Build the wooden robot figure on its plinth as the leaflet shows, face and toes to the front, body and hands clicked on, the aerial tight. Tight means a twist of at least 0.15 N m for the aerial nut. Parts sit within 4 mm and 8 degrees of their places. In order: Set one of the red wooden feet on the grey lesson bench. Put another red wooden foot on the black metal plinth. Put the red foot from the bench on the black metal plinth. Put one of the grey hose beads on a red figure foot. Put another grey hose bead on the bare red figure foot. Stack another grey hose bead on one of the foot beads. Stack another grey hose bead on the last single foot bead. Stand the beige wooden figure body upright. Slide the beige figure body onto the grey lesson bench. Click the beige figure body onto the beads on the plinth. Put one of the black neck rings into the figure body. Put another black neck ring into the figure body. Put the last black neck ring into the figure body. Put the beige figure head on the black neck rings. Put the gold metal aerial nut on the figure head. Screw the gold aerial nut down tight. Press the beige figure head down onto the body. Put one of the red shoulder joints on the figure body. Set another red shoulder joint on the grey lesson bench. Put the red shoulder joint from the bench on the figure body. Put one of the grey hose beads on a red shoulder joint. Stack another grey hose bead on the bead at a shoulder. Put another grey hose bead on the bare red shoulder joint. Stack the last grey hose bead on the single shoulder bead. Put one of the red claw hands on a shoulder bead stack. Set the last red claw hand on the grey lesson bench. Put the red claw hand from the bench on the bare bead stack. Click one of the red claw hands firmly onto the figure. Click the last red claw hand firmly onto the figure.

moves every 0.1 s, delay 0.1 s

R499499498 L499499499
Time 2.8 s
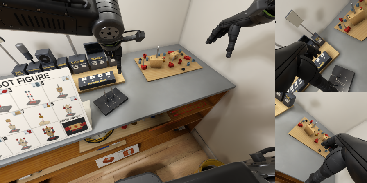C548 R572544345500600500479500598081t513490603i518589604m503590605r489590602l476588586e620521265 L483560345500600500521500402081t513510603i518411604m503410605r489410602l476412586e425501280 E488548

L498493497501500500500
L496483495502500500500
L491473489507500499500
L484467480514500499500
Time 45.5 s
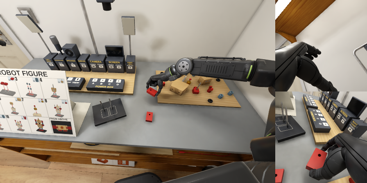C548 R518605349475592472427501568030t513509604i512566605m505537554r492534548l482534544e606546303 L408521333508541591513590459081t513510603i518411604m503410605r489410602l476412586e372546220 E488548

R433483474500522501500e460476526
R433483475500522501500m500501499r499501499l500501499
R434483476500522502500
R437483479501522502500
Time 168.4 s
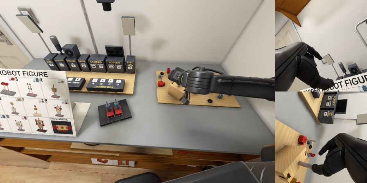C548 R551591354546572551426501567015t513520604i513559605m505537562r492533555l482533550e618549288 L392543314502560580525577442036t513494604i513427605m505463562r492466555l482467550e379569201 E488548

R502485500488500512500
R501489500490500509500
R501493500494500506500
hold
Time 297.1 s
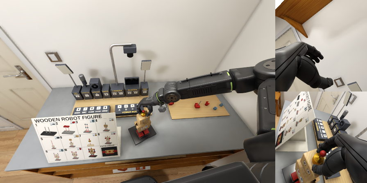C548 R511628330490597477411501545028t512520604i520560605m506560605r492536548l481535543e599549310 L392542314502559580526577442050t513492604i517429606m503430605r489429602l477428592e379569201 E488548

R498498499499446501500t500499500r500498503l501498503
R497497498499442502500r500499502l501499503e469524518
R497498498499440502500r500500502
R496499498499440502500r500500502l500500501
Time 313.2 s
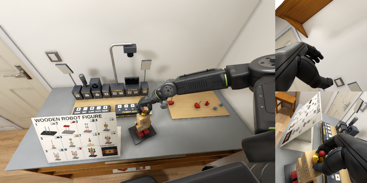C548 R510627331492597476407501537018t513524604i520555606m505554605r492535547l482534543e597548312 L392541314502559580526577442050t513492604i517429606m503430605r489429602l477428592e379569202 E488548

R502500497500538501500
R503500497501541501500
R502500497501542501500
R502500498501543501500
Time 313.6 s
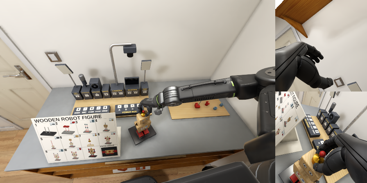C548 R510628330482597481431501572018t511524604i520555606m505555605r492535547l482534543e602556306 L392541314502559580526577442050t513492604i517429606m503430605r489429602l477428592e379569201 E488548

R501500498501543501500e490524504
R501500498501543500500
R501499498501538500500e478514514
R501499498501531500500
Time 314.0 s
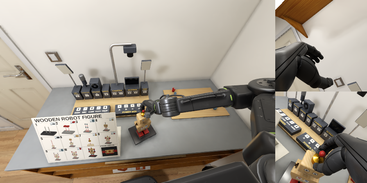C548 R510628330475597493472500596018t512524604i520555606m505554605r492535547l482534543e601565307 L392541314502559580526577442050t513492604i517429606m503430605r489429602l477428592e379569202 E488548

R501499498501521500500
hold
hold
Rt503509498i499492498m500497499r499501499l500501500
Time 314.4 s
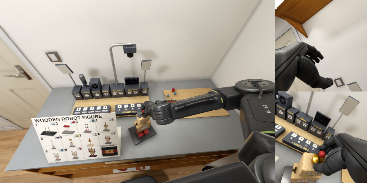C548 R510628330474597501501500600018t512524604i520554605m505554605r492535547l482534543e596568310 L392541314502559580526577442050t513492604i517429606m503430605r489429602l477428592e379569202 E488548

Rt503508498i499493498
hold
Rt501506499i499495499m500498500
Rt500502500i500499500m500499500
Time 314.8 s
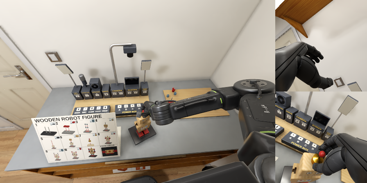C548 R510628330474597501502500600018t513523604i521555606m505554605r491536547l481535543e595568310 L392541314502559580526577442050t513492604i517429606m503430605r489429602l477428592e379569201 E488548

R501498499500496500500t500499500i500501500m500501500
R501499500500488500500t500499500i500501500m500502500
R500499500500477500500t500498500i500502500m500502500
R500499501500463500500t500498500i500502500m500503500e520480489
R501499500499451500500t500497500i500503500m500503500
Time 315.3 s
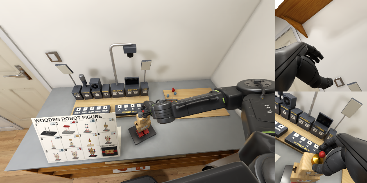C548 R510628330475597498491500600022t512521605i521556606m505556605r491536547l481535543e598567309 L392541314502559580526577442050t513492604i517429606m503430605r489429602l477428592e379569201 E488548

R501499501499443500500t500498500
R500498501499442501500i500503500r500500501l500499501e499457506
R499497502500448502500m500501500r500500502
R499496503501456502500e480459516
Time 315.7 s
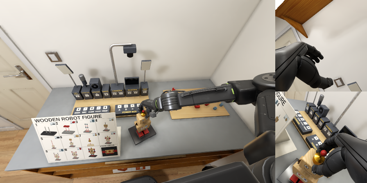C548 R510628329482597483437502577028t512519604i521560606m505559605r491536547l481535543e602557307 L392541314502559580526577442050t513492604i517429606m503430605r489429602l477428592e378569202 E488548

R500497505501462501500l500500501e487486510
R499498503501459501500r500499501e489511508
R499498501500452501500r500500502l501500501
R498498498499444502500i499499499r501498503l501498503
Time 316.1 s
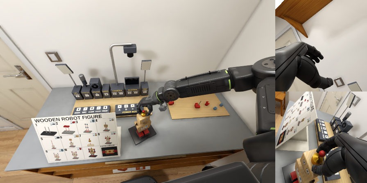C548 R511628331492597477408502539029t512519604i521561606m505560605r491536549l481535544e598550311 L392541314502559580526577442050t513492604i517429606m503430605r489429602l477428592e379569201 E488548

R497497498499440502500r500499503l501499503
R496498498499439502500e458517522
R496499498499440501500r500500502l500500501e451508523
R497499497499447501500l500500501e453502520
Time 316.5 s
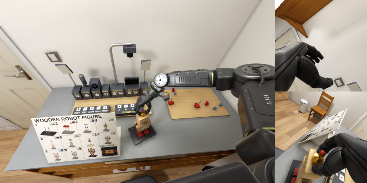C548 R510627330507597475403501476029t512519604i520560605m505560605r491534552l482533547e589558316 L392541314502559580526577442050t513492604i517429606m503430605r489429602l477428592e378569201 E488548

R499500497500457500500r500500502l500500501
R500500498500472500500l500500501
Rl500500501
Rr500500501
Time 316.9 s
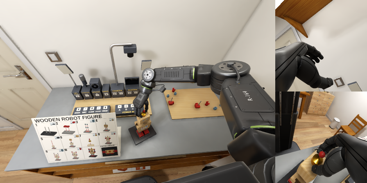C548 R510627330517597481428499430029t512519604i520560605m505560605r491534554l482533548e576559321 L392542314502559580526577442050t513492604i517429606m503430605r489429602l477428592e379569201 E488548

R502500499l501500501
hold
hold
Rt501505500i500497500m500495500
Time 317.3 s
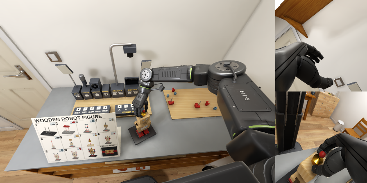C548 R509627330518597482432499427029t512519604i520560605m505560605r491534555l482533550e574559322 L392541314502559580526577442050t513492604i517429606m503430605r489429602l477428592e379569201 E488548

Ri500496500
Rt500505500i500496500m500495500
Rt500499500i500496500m500495500
Rt500501500i500500501m500499500
Rt501506499i500499500m500498499
Rt501512497i499496499m500496498r500500498l500500498
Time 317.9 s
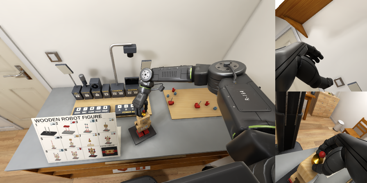C548 R510627330518597482432499427022t512521605i520557606m505555606r491534555l482533550e575559322 L392541314502559580526577442050t513492604i517429606m503430605r489429602l477428592e379569201 E488548

Rt501515496i499494498m500494497
Rt501513496r500500498
Rt502514496i499493498m500492497r500500498l501500498
R501499499500502500500r500500498
R502499499500508500500r500500498l501500498
R502499499500517500500r500500498l500500498
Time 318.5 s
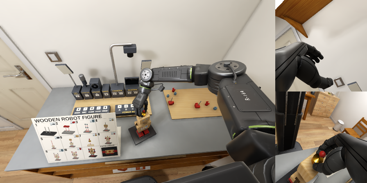C548 R510628330518597482431499428018t512524604i520555605m505554605r492534552l483533546e575559322 L392541314502559580526577442050t513492604i517429606m503430605r489429602l477428592e379569201 E488548

R503499499500528500500e524496492
R503500499500536500500r500500498l500500498
R503500499500540500500
R503500499500542500500r500501498l500501499
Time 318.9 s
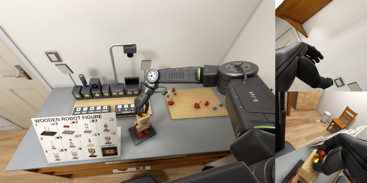C548 R510628330512597477412500452018t512524604i520555605m505554605r492534550l482533544e581559319 L392541314502559580526577442050t513492604i517429606m503430605r489429602l477428592e379569201 E488548

R503500499500542500500e532491484
R503500499500542500500
R503500499500543500500
R504500499500543500500r500501499l500501499
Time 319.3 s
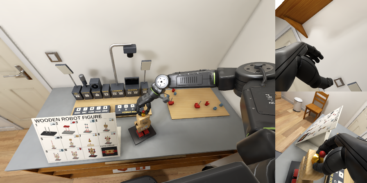C548 R510628330501597474400501498018t512524604i520555605m505554605r492535548l482534543e592556314 L392542314502559580526577442050t513492604i517429606m503430605r489429602l477428592e379569201 E488548

R504500498500542501500e515481490
R503500497500540501500e515492490
R502500496500540501500e518511486 Le499500500
R502500496500541501500e520527483
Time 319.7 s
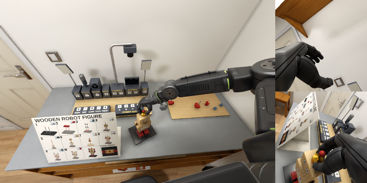C548 R510628330489597477410501544018t513524604i520555605m505554605r492536547l482535543e598550311 L392541314502559580526577442050t513492604i517429606m503430605r489429602l477428592e379569202 E488548

R502500497500542501500
R502500497501543501500
R502500497501543500500
R501500498501543500500
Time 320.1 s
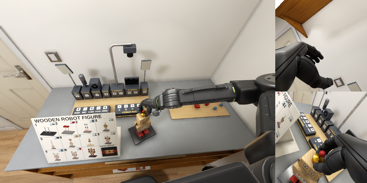C548 R510628330480597484440501580018t512525604i520556605m505555605r492536547l482535543e603559305 L392541314502559580526577442050t513492604i517429606m503430605r489429602l477428592e378569201 E488548

R501500498501543500500e486523507
R501499498501541500500e479517513
R501499498501535500500
R500499498501526500500
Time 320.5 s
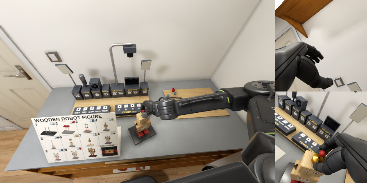C548 R510628330475597495483500599018t512525604i520556605m505554605r492536547l482535543e600567306 L392541314502559580526577442050t513492604i517429606m503430605r489429602l477428592e378569202 E488548

R500500499501516500500
hold
hold
hold
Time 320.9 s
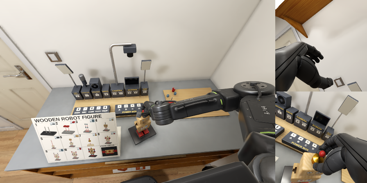C548 R510628330474597501502499600018t512524604i520556605m505554605r492536547l482535543e596570309 L392541314502559580526577442050t513492604i517429606m503430605r489429602l477428592e378569202 E488548

hold
R501499500500499500500t502509498i500496499m500494498
R501498500500497500500t500502500i500499500m500499500
R501498500500490500500t500499500i500501500m500501500
R500498500500480500500t500499500i500502500m500502500e514486494
